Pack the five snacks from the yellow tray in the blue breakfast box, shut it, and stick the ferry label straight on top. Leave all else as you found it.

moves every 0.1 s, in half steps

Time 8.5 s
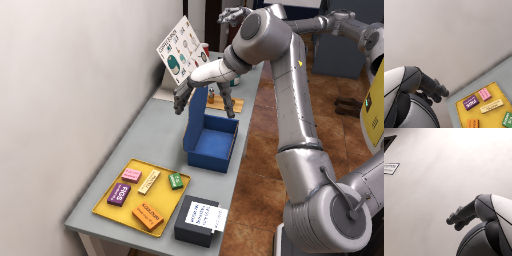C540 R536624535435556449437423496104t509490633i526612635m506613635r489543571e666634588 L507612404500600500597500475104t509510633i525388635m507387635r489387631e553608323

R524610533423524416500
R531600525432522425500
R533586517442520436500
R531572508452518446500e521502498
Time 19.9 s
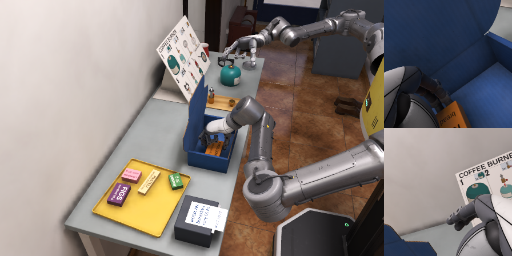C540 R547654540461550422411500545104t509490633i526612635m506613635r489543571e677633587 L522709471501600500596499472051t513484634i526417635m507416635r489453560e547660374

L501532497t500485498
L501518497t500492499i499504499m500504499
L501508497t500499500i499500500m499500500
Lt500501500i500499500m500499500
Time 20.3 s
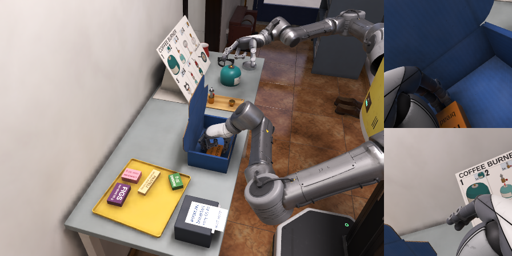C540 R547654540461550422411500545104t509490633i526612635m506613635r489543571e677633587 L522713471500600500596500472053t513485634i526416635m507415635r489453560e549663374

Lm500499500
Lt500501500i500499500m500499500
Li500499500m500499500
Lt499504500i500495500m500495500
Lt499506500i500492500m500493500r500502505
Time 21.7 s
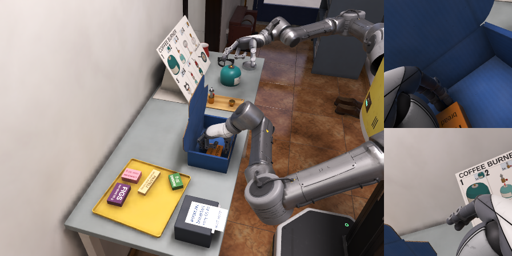C540 R547654540461550422411500545104t509490633i526612635m506613635r489543571e677633587 L522713471500600500596500472068t512491634i526408635m507407635r489457571e549663374

L501444497
L501422497e479462504
L502414495e477456503
L497416481t500499500e479456490
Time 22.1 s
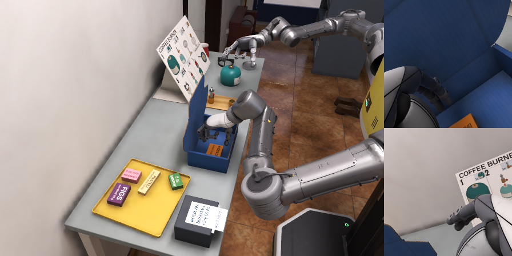C540 R547654540461550422411500545104t509490633i526612635m506613635r489543571e677633587 L522698470500600500596500472068t512491634i526408635m507407635r489457571e545656373

L490428460
L481458429
L474486401
L470502390e517484394
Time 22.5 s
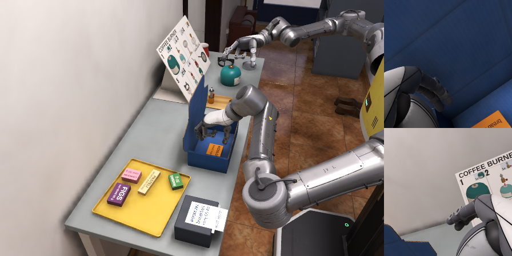C540 R547654540461550422411500545104t509490633i526612635m506613635r489543571e677633587 L518689457500600500596500472067t512490634i526408635m507407635r489457571e545651360

L467504389e522478394
L464504392e527478400
L456504397e530476410
L438506411
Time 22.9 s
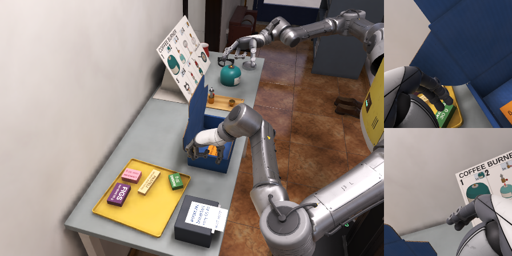C540 R547653540461550422411500545104t509490633i526612635m506613635r489543571e677633587 L509690434500600500596500472067t512490634i526408635m507407635r489457571e550646338

L420508424
L404510446
L396510464
L391510476
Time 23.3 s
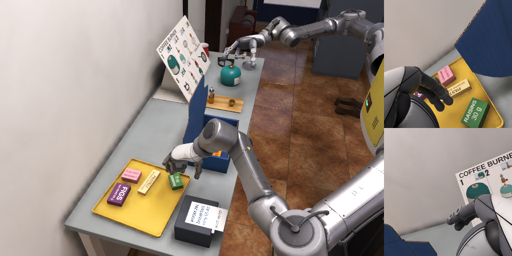C540 R547653540461550422411500545104t509490633i526612635m506613635r489543571e677633587 L490692422501600500596499472067t512490634i526408635m507407635r489457571e552643333

L390508478e478488532
L392510479e476490540
L392508479e475492547
L392510479
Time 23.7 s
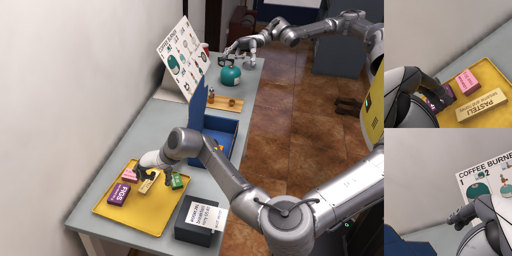C540 R547654540461550422411500545104t509490633i526612635m506613635r489543571e677633587 L466695417501600500596499472067t512490634i526408635m507407635r489457571e547640340

L392510479
L396510482499498503500
L403508483
L421508487
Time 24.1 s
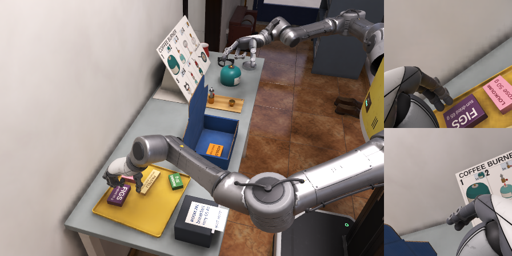C540 R547654540461550422411500545104t509490633i526612635m506613635r489543571e677633587 L443697413502600500596498472067t512490634i526408635m507407635r489457571e541638356

L441504490
L469500493
L492498497
hold
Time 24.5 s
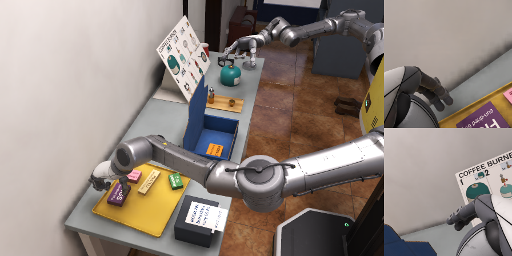C540 R547654540461550422411500545104t509490633i526612635m506613635r489543571e677633587 L435698411501600500596499473067t512490634i526408635m507407635r489457571e539637365

hold
L503500501
hold
L504510500
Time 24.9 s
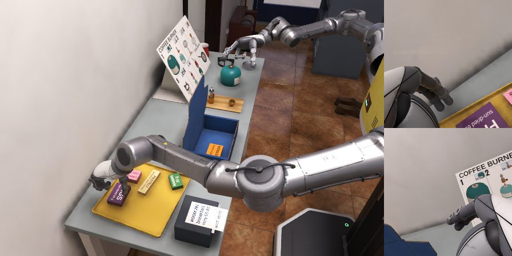C540 R547654540461550422411500545104t509490633i526612635m506613635r489543571e677633587 L435698411500600500596500473067t512490634i526408635m507407635r489457571e539638366

L504530498
L503544496
L504544498
L504540498t500497500i500503500m500504500
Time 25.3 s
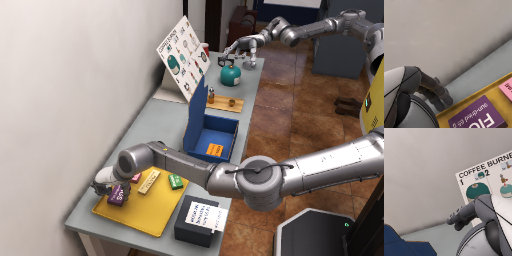C540 R547654540461550422411500545104t509490633i526612635m506613635r489543571e677633587 L435706411500600500596500473067t512490634i526408635m507407635r489457571e540641369

L504534498t500498500i499501500m500501500
L504522498t500493500i499503500m500503500r500500499
Lt500498500m500502500r501500500
Lt500498500i500502500
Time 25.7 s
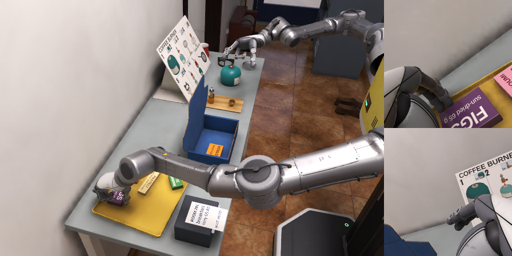C540 R547654540461550422411500545104t509490633i526612635m506613635r489543571e677633587 L435712411500600500596500473059t513485634i525411635m507411636r489457571e540644372

L505498497t500493499i500505500m500505499r500500498
Lt500498500i500503500m500503500r500500501
Lt501496500i500505500m500505500
Lt500497500i500505500m500505500
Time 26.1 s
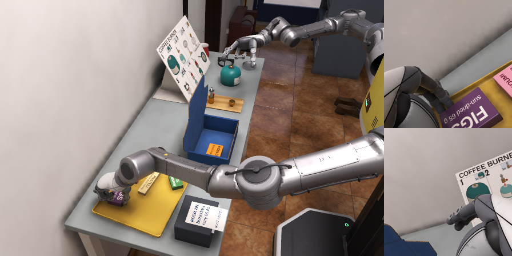C540 R547654540461550422411500545104t509490633i526612635m506613635r489543571e677633587 L435712411500600500596500473052t513482634i525415636m507415635r490457571e540644371

Li500505500m500505500
Li500501500m500501500r500500499
Lt500491499i500502499m500502499r500500497
Lt501485498i500505499m500505498
